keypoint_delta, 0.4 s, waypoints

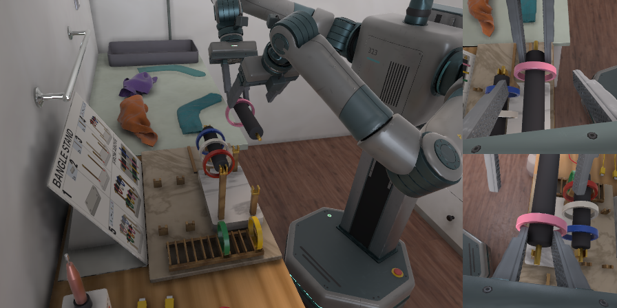R 37 408 866, 15 80 -58, -97 0 -24, 35. L 65 369 805, -22 78 58, 93 -1 37, 98. Base. Camera 682, 2 56 83, 100 -4 0

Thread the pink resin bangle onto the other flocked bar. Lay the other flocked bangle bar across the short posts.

R500500500466499492534499508 L561469470441500511481504445 B500500500
